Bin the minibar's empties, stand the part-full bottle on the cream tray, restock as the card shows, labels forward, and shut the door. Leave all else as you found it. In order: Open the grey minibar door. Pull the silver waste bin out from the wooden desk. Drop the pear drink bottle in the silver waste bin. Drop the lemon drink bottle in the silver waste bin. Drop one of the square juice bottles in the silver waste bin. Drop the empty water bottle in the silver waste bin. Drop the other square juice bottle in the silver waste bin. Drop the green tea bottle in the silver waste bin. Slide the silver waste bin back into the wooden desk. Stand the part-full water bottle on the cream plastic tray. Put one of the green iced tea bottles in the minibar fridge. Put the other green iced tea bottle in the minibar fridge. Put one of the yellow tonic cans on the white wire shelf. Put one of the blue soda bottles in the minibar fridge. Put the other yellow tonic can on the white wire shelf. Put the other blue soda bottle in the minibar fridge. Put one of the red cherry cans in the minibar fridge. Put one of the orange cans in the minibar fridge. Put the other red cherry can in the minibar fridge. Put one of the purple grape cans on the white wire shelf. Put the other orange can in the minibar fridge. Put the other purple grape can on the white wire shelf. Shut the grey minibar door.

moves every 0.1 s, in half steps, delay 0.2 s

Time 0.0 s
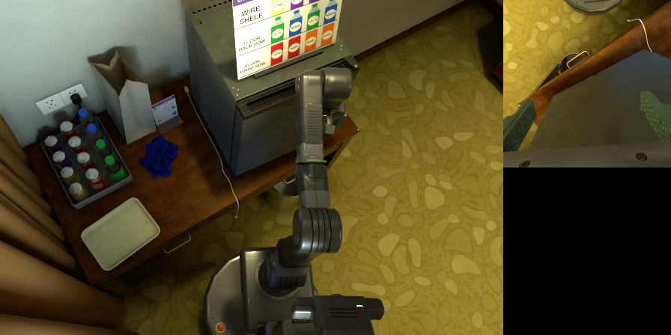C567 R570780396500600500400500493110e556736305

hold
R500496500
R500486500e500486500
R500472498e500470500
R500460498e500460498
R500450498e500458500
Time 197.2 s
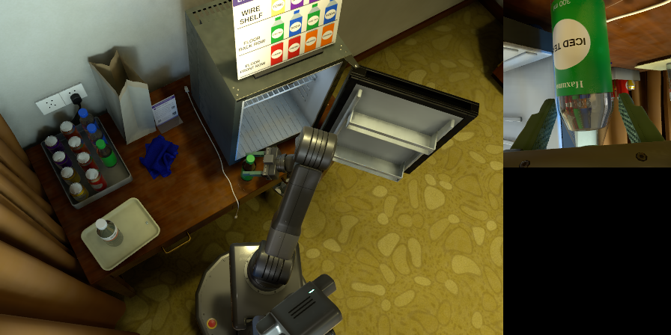C567 R524872401408538505494500400064e565761375

hold
hold
hold
hold
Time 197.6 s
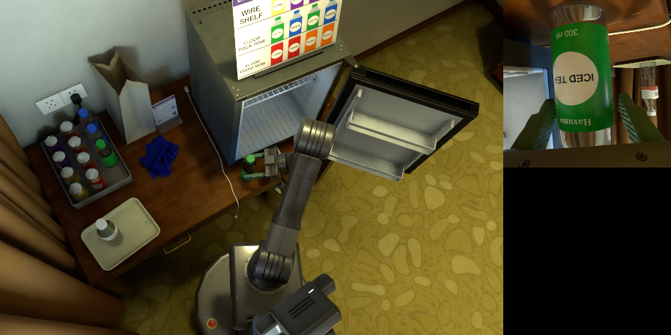C567 R524875400406534496504500400064e565765379

hold
hold
hold
R498498499500500500483
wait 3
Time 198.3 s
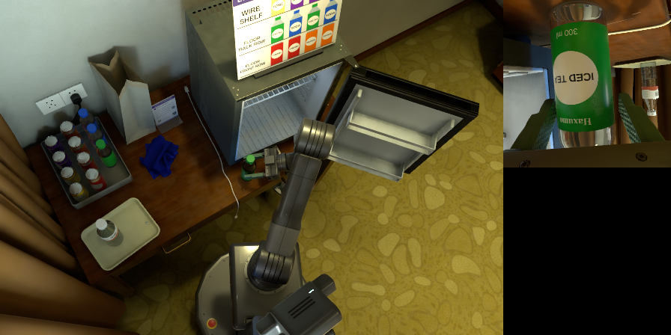C567 R524875401406534496504500400064e565765378

hold
hold
hold
hold
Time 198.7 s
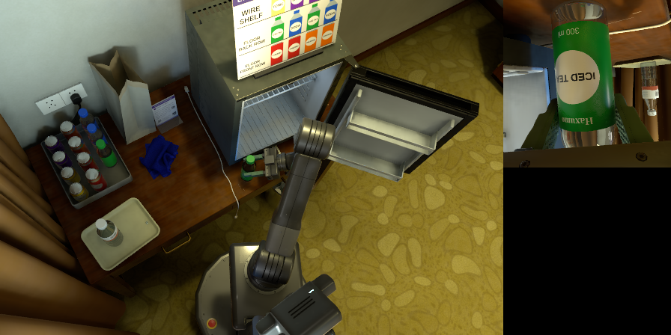C567 R524875401406534496504500400051e565765378

hold
hold
R500472497
R500444497
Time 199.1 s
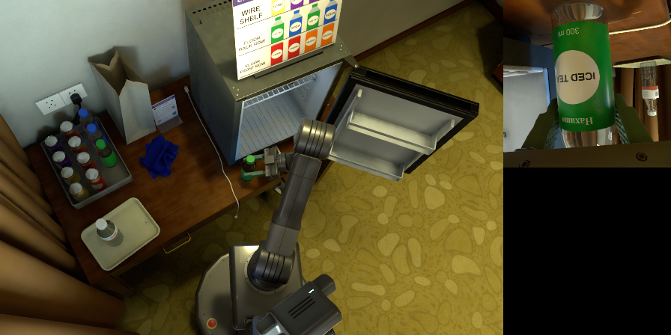C567 R524875401406534496504500400051e565765378

R504430498500504500500
R514432498500510500500
R544446497500528500500
R574462496500546500500
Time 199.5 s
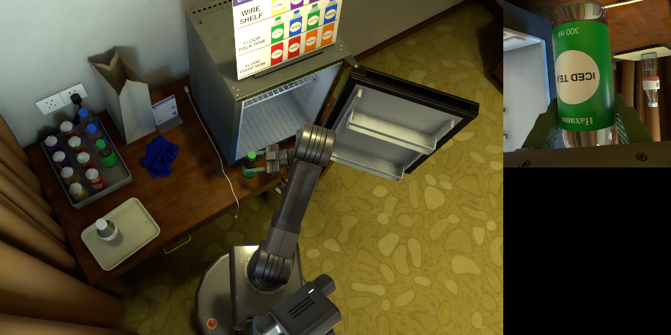C567 R525862401406535499501500400051e563755367

R600470497500562500500
R608474500500572500500
R595480511500576500500
R571488528500576500500
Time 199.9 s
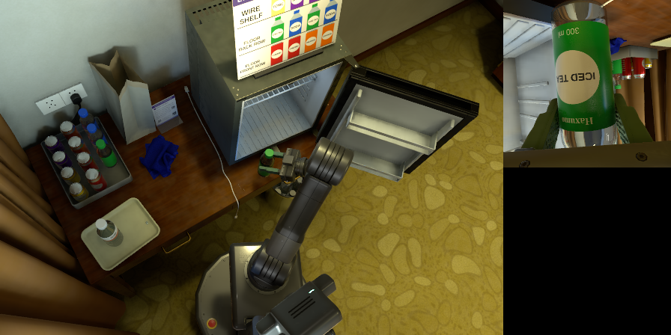C567 R545855400415535539458500409051e572747350

R539498549501574498500
R511506567501574498500
R488512575500568500500
R473516572500560503500
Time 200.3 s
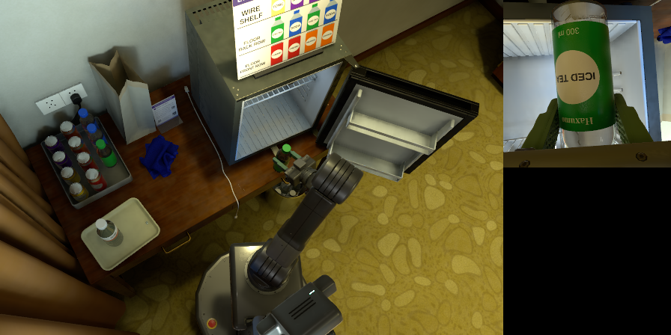C567 R555855410449534579416500446051e571744341

R473516559500548500500
R479514544500536500500
R485506524500520500500
hold
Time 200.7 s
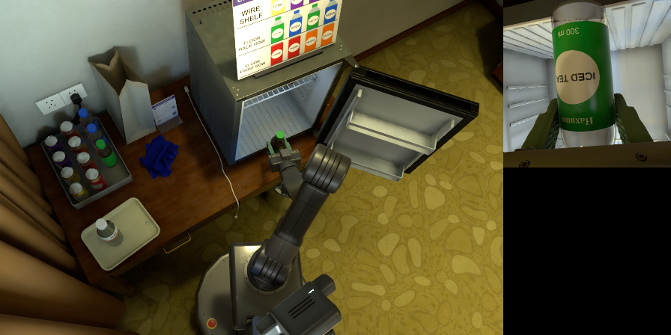C567 R551858424482534592402500481051e566746350

R496498499
hold
hold
hold
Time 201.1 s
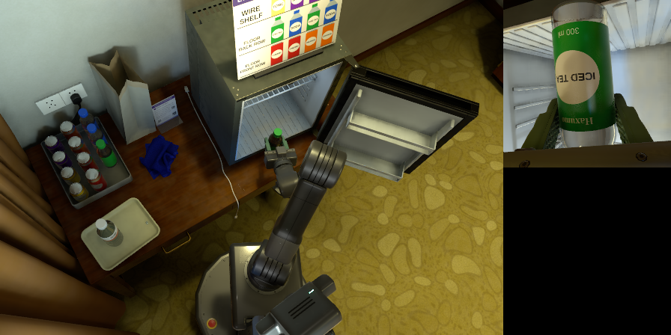C567 R550859425485535593401500484051e565746351

R493498527
R488498558
R483500586
R483500600
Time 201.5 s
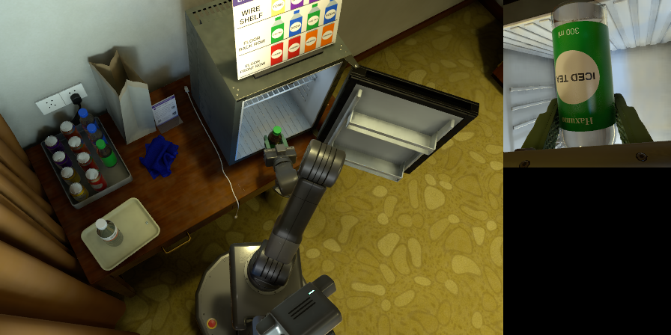C567 R549859431484535592401500483051e563747354

R481498607
R480498608
R481498609
R482498608
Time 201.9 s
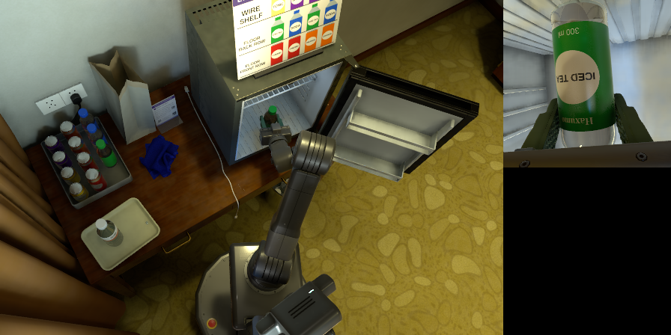C567 R545859454484535592401500483051e559752364

R481498602
R483498593
R488498575
R492502553
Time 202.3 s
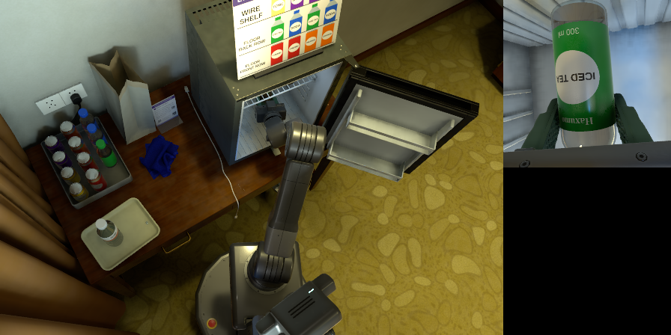C567 R541860477484535592401500483051e556759374

R496506527
R499510509
R500506500
hold
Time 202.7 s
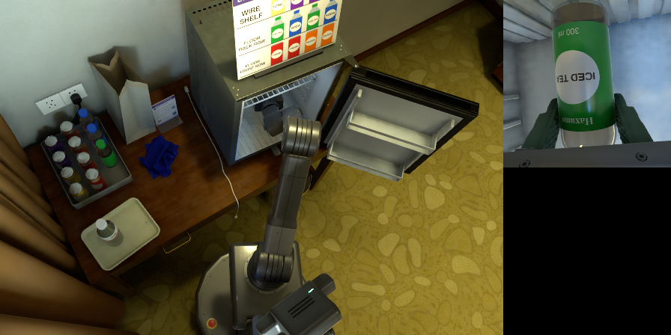C567 R540862485484535592401500483051e555763378

R500498497
hold
R500498497500500500515
hold
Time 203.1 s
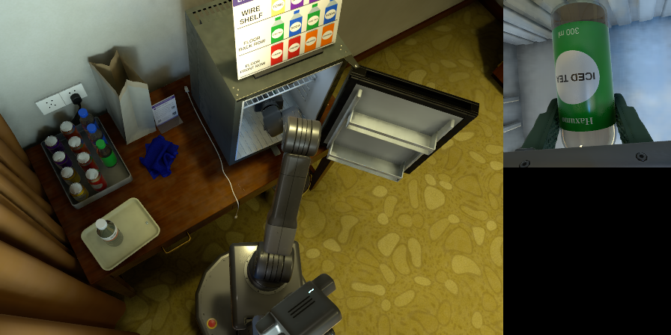C567 R540862485484535593401500483051e555763379

hold
hold
hold
hold
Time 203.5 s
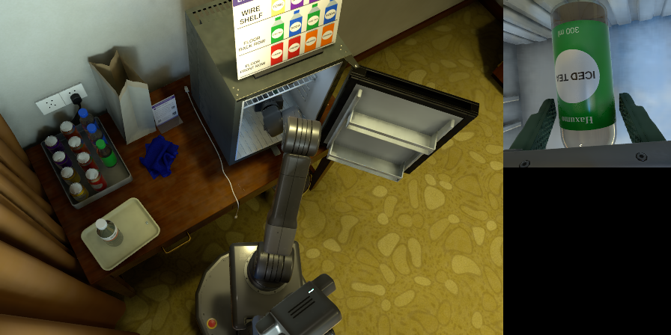C567 R540862485484534593401500483066e555763379

R507498473
R518498447
R541496431
R562498426
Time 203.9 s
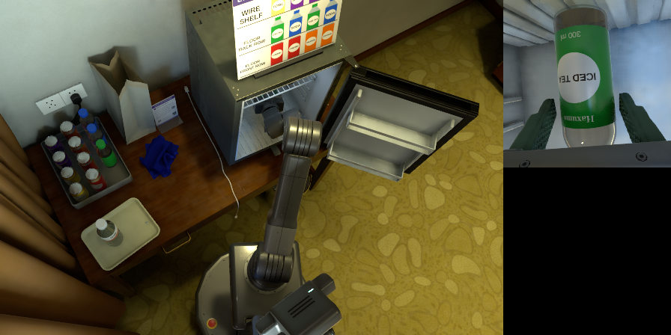C567 R542862479484535593401500483066e557761376

R574498423
R578498421
R578498421
R578500421
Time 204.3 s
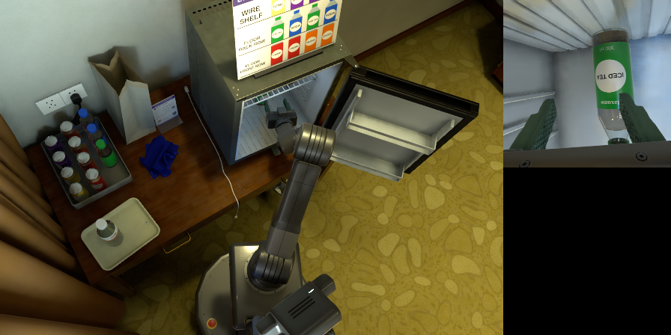C567 R557862463484534593401500483066e565756368

R574498420
R565494419496498499500
R533486413485490497500
R497478404475482494500
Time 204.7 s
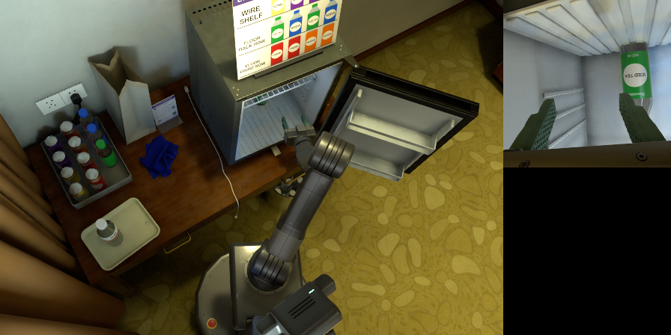C567 R573861446484536592402500483066e574752358

R464470406465476490500
R444468413460472487500
R434466421462472485500
R428468425463474483500
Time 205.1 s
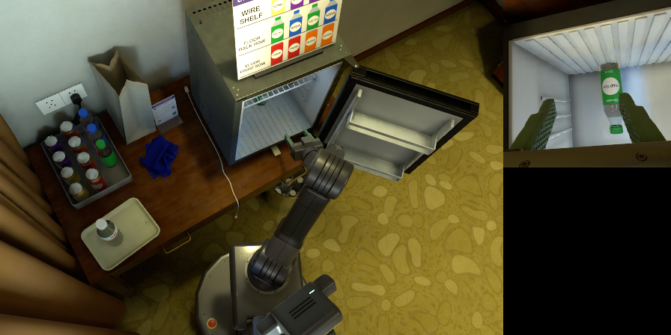C567 R567856426472557577406499466066e562741338

R421468429464476482500
R413468433467478481500
R404470439469480481500
R395474445472482480500
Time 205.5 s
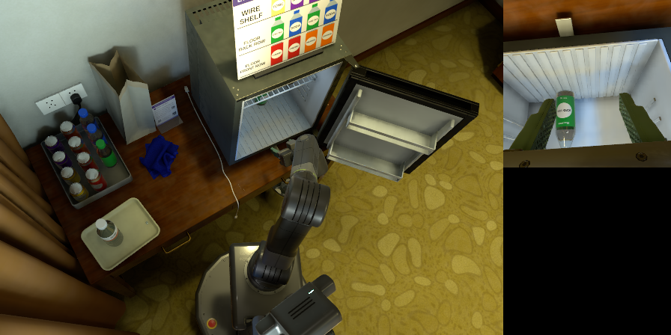C567 R551850410468578554414499450066e548735317

R387478452474484481500
R382482458476488483500
R379486466477492484500
R375488472479494485500
